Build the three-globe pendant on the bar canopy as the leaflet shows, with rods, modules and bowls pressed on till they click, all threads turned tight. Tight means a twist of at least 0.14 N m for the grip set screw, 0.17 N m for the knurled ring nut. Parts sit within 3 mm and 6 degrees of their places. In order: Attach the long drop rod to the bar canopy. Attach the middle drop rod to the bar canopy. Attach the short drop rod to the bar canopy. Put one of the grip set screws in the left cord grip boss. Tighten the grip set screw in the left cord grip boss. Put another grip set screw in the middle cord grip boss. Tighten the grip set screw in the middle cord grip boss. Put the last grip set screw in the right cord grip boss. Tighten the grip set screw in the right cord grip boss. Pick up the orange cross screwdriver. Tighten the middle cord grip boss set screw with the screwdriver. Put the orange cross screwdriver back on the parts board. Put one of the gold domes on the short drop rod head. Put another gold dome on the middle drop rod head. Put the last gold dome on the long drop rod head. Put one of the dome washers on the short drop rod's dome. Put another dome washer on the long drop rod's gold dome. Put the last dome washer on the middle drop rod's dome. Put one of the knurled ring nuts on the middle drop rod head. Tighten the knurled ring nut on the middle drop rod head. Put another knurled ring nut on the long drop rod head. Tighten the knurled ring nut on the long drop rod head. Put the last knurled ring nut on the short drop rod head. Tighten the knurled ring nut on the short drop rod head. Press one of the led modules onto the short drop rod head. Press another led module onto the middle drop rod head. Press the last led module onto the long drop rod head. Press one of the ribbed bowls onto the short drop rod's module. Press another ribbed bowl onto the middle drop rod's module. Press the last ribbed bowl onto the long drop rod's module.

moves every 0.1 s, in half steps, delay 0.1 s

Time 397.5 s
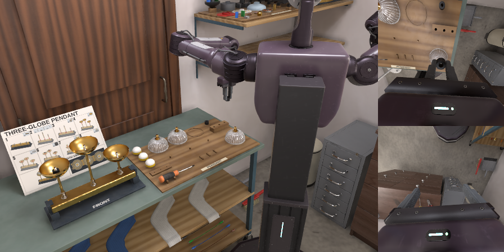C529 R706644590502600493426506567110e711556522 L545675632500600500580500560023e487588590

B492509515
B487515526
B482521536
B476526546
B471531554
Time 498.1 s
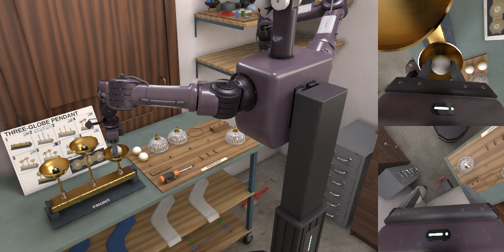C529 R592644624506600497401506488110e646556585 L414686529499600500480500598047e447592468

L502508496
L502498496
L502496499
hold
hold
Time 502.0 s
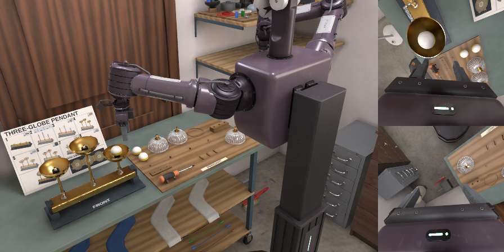C529 R591644625506600496401506488110e646556584 L425672541500600500494500600063e449583473

B516520464
B522526453
B522527453
B517521463
B508511480
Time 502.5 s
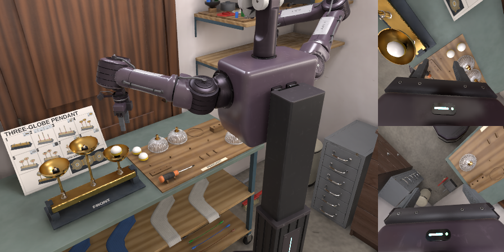C529 R595644623506600495400506502110e644556576 L419673565500600500509500600063e435583492

hold
hold
hold
hold
hold
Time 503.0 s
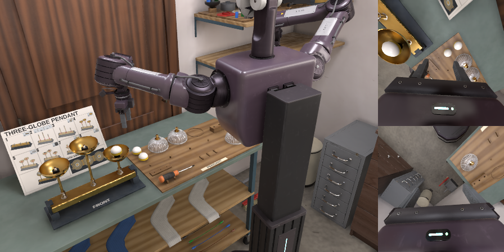C529 R599644621505600496400505505110e645556573 L421671567500600501511499599063e432583496

hold
hold
hold
hold
L513522501500502500500
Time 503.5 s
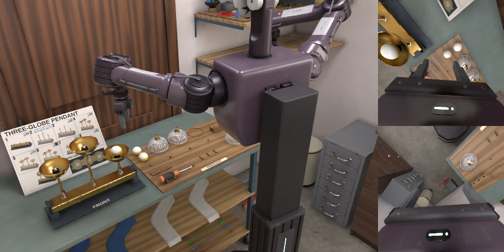C529 R597644622506600495400506504110e645556573 L420672568500600500510500599063e431583496

L519554511500504500500
L524582518500508500500
L529596522500510500500
L532602520500510500500
L535598518501508502500
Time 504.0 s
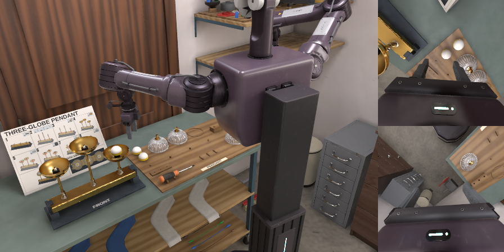C529 R597644622506600495400506504110e645556573 L427695573501600499518500598063e433593506

L531590515501508502500e520542549
L528578513500508500500
L519556511503506501500
L512536507
L506516501
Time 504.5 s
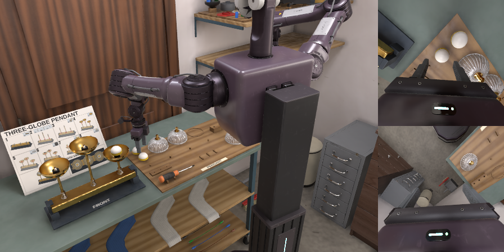C529 R598644622506600495400506504110e645556573 L433713577500600500523500597063e437601514

L503502498500500500500
L502498496
hold
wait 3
L498498497
hold
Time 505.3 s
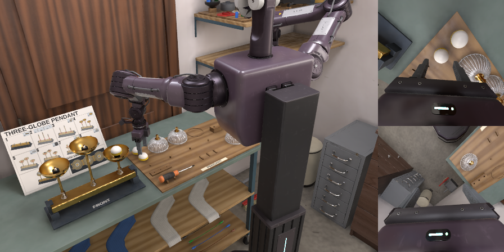C529 R598644622506600495400506504110e645556573 L433715577500600500523500597063e437603515

L499498496
hold
hold
hold
L500518500
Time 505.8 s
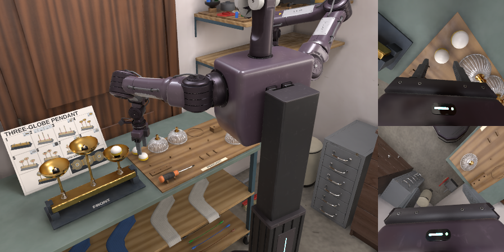C529 R598644622506600495400506504110e645556573 L433715577500600500523500597063e437603514

L498538501
L498546501500502500500
L497546499
L499538498
L501524497
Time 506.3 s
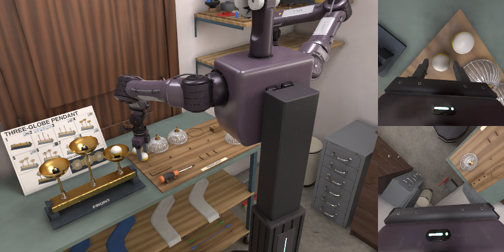C529 R597644622506600495400506504110e645556573 L432726577500600500524500597063e440609518

L501510497
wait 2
L501498497500500500460
L501498497500500500460
L501498497500500500460
hold
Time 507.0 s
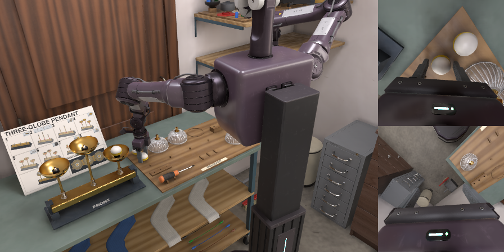C529 R598644622506600495400506504110e645556573 L432728577500600500524500597063e441611519

L501498497500500500460
L501498497500500500490
L501498497500500500490
L501498497502500499490
hold
hold
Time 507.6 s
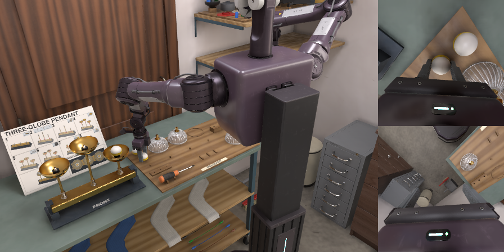C529 R598644622506600495400506504110e645556573 L432728577500600500524500597047e441611518

hold
hold
hold
L501480497
L501456497
L498432497500498500500
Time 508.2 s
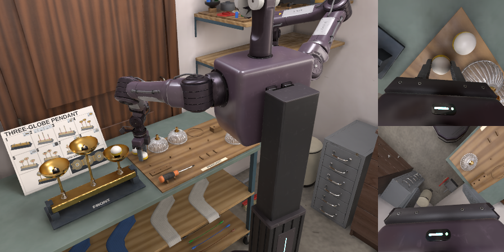C529 R597644622506600495400506504110e645556573 L432725577500600500524500597047e440610518

L497414495e485450488
L495404496500498500500
L494402494
L492402491497498499500
L490400492497496499500
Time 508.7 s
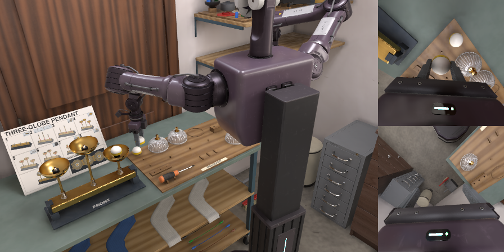C529 R598644622506600495400506504110e645556573 L431701576500600501523499597047e435597511

L492400491500496500500
L492400491500496500500e500454486
L489400490500496500500e503454486
L489402490500496500500e506456491
L492404491499496498500e511450495
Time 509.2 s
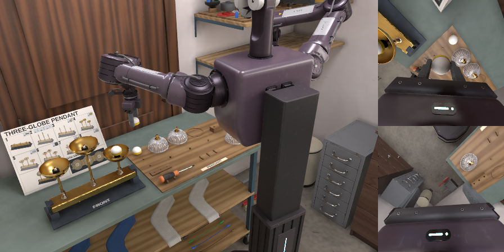C529 R597644622506600495400506504110e645556573 L428673574500600501519499598047e433584503

L490408492497496499500e517444501
L492424491498496501500e518450502
L496448493e514468503
L498474497
L498492497
